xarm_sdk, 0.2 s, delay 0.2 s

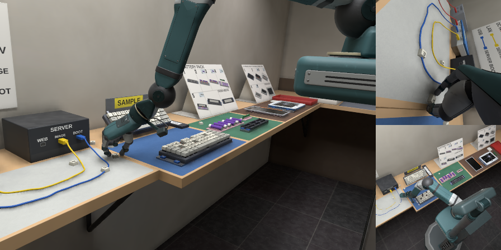R 606 264 836, 40 -24 -89, 53 85 1, 11, tips 15 29 124, 15 66 125, 7 44 72. Camera -23 775 1138, 56 -79 -25, -80 -59 6
arm.set_servo_cartesian([606.3, 264.1, 836.4, 179.6, 27.6, 148.0])
arm.set_gripper_position(97)
arm.move_thumb(15.4, 28.8, 123.9)
arm.move_index(15.5, 65.9, 125.1)
arm.move_middle(6.8, 43.6, 71.6)

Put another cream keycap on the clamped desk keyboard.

arm.set_servo_cartesian([608.1, 262.2, 837.9, 179.2, 2.3, 117.7])
arm.set_gripper_position(138)
arm.move_thumb(15.4, 25.8, 123.9)
arm.move_index(15.5, 67.8, 125.1)
arm.move_middle(6.8, 43.6, 73.1)
